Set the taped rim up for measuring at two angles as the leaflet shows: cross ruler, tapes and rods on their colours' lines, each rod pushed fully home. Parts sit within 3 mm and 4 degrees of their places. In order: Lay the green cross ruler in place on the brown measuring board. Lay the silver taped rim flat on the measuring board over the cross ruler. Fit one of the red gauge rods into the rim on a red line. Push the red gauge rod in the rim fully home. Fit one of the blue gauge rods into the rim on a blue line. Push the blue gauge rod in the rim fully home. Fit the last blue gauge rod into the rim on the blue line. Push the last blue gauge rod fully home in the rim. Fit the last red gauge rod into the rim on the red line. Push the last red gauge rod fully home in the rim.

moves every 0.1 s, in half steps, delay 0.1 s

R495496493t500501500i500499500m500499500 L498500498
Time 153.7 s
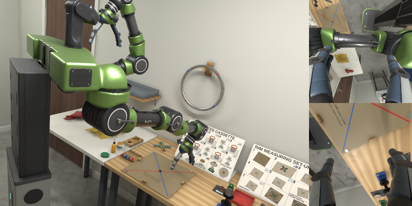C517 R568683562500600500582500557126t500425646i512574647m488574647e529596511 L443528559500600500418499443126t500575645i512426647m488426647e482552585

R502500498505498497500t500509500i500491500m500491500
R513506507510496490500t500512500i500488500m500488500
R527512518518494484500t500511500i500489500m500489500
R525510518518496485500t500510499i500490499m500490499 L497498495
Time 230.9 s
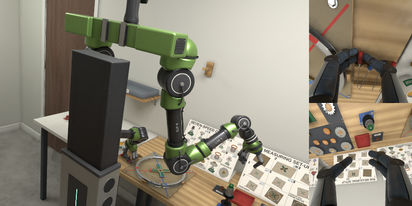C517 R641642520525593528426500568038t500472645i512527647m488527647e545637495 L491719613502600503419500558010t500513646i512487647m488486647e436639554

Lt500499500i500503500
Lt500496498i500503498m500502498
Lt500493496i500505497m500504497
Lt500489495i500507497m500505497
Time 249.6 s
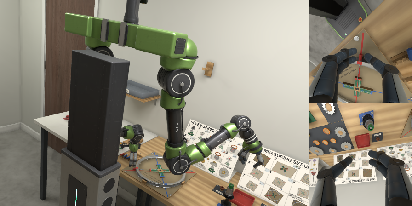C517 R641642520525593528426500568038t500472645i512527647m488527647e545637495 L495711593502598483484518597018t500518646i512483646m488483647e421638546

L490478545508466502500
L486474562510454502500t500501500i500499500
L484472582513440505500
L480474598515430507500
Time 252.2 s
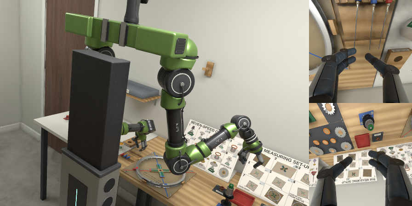C517 R641642520525593528426500568038t500472645i512527647m488527647e545637495 L508712648507597525429488569020t500519646i512482646m488482647e452637567

L516532522509506496500
L501526504
L491518494
L484508488502500500500
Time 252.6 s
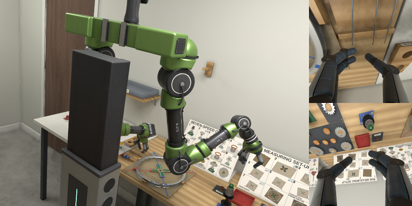C517 R641642520525593528426500568038t500472645i512527647m488527647e545637495 L510716649509596527430487570020t500519646i512482646m488482647e454637569

L479502483
L480498481
L482496482
L485494486
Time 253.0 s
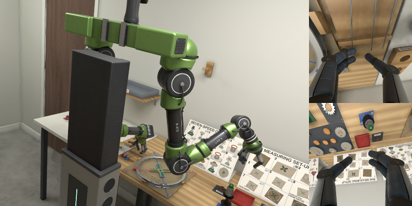C517 R641642520525593528426500568038t500472645i512527647m488527647e545637495 L506716646509596528430486570020t500519646i512482646m488482647e451638566

L488488489
L489480487498500500500
L484472480496500501500
L469472462489500502500
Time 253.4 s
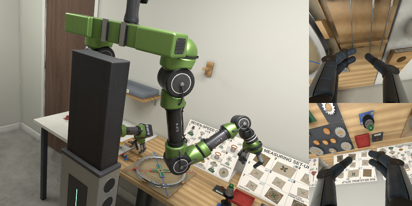C517 R641642520525593528426500568038t500472645i512527647m488527647e545637495 L504714644508596527430487570020t500519646i512482646m488482647e448638563

L455476445485500505500
L439488423478500507500
L430496411474500508500
L427502406472500508500
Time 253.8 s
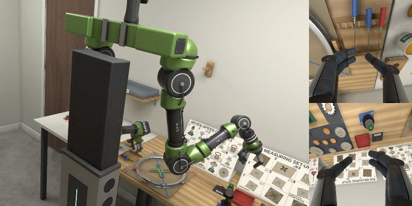C517 R641642520525593528426500568038t500472645i512527647m488527647e545637495 L494711630504599514431493572020t500519646i512482646m488482647e440639557

L430504411474500508500
L443504426478500507500
L457504445482500506500
L474502468
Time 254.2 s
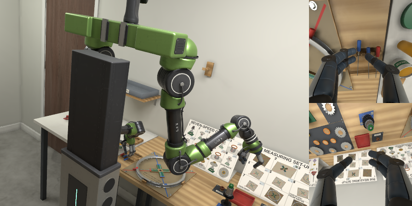C517 R641642520525593528426500568038t500472645i512527647m488527647e545637495 L485711619500600502431499572020t500519646i512482646m488482647e432639550

hold
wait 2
L498500500
hold
hold
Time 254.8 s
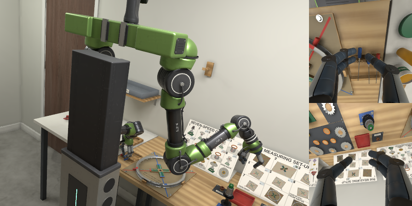C517 R641642520525593528426500568038t500472645i512527647m488527647e545637495 L483712617500600500431500572020t500519646i512482646m488482647e431639549

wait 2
L498506500500498498500
L500512498503496497500
L500522498503496497500
L500526498503496497500
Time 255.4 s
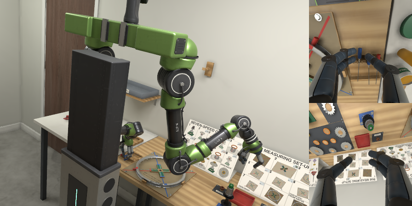C517 R641642520525593528426500568038t500472645i512527647m488527647e545637495 L484714617501600501430500571020t500519646i512482646m488482647e431639549

L498526498503496497500
L500522498
L498518498
L498512500
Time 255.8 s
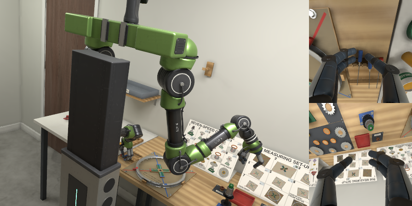C517 R641642520525593528426500568038t500472645i512527647m488527647e545637495 L484718617502600502428500570020t500519646i512482646m488482647e431639550

L498506500
hold
hold
Lt500495500i500504500m500504500
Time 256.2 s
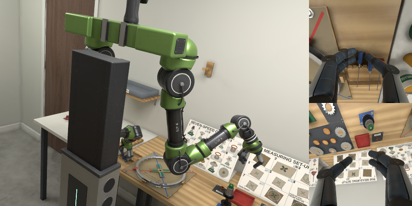C517 R641642520525593528426500568038t500472645i512527647m488527647e545637495 L484719617502600502428500570020t500519646i512482646m488482647e431639550

Lm500505500
Lt500495500i500504500m500505500
Lt500494500i500505500m500505500
Lt500495500m500505500
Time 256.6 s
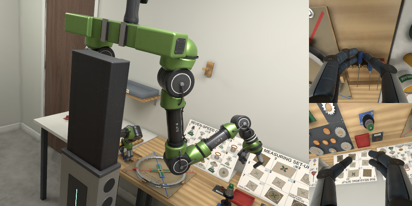C517 R641642520525593528426500568038t500472645i512527647m488527647e545637495 L484719617502600502428500570010t500514646i512486646m488487647e431639550

Lt500494500i500505500m500505500
Lt500498499i500501499m500502499
Lt500495497i500504498m500504498
Lt500491495i500506497m500506497
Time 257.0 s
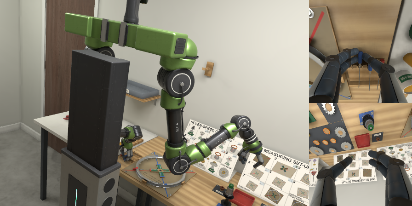C517 R641642520525593528426500568038t500472645i512527647m488527647e545637495 L484719617502600502428500570007t500512646i512487646m488488647e431639550

Lm500507497
Li500507497
Lm500507497
hold
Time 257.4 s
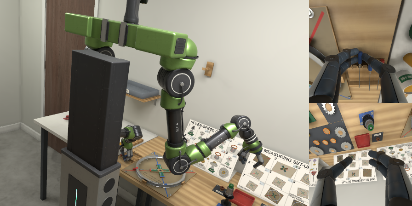C517 R641642520525593528426500568038t500472645i512527647m488527647e545637495 L484719617502600502428500570006t500511645i512488646m488489647e431639550

hold
L498496500
L498490500
L498480500
L498474498
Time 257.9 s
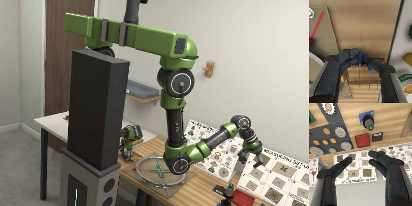C517 R641642520525593528426500568038t500472645i512527647m488527647e545637495 L484718617502600502428500570006t500511645i512488646m488489647e431639550

L498468498
L498466498
L498468500
L498474500
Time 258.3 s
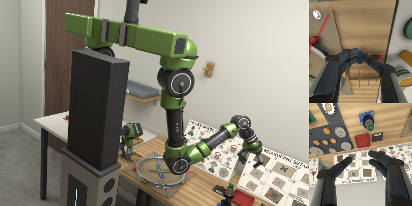C517 R641642520525593528426500568038t500472645i512527647m488527647e545637495 L484712617502600502428500570006t500511645i512488646m488489647e430639549

L498482500
hold
hold
hold
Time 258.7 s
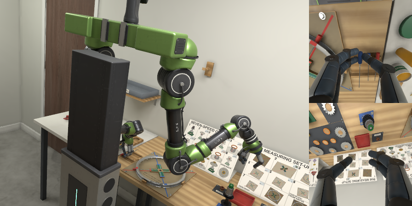C517 R641642520525593528426500568038t500472645i512527647m488527647e545637495 L484710617502600502428500570006t500511645i512488646m488489647e430639548

L498498500
R498488500e500490500 L498490500e500490500
R498472500e500474500 L498474500e500474500
R498458500e500460500 L498460500e500460500
R497456497e500456500 L498458500e500456500
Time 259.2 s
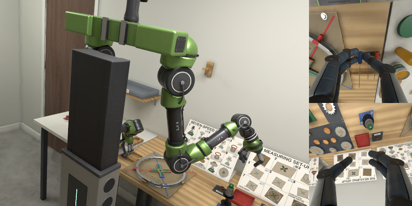C517 R641638520525593528426500568038t500472645i512527647m488527647e545634495 L484706617502600502428500570006t500511645i512488646m488489647e430635548

R497468497e498468500 L498468500e502468500
L498484500
hold
hold
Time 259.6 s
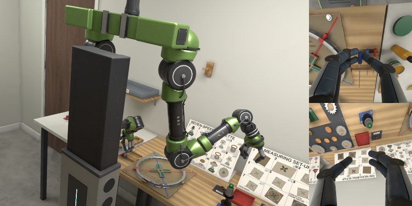C517 R641635520525593528426500568038t500472645i512527647m488527647e545630495 L484702617502600502428500570006t500511645i512488646m488489647e430631548

L510500482500498500500
L523502462498492498500
L543504434498486498500
L556506412497482497500
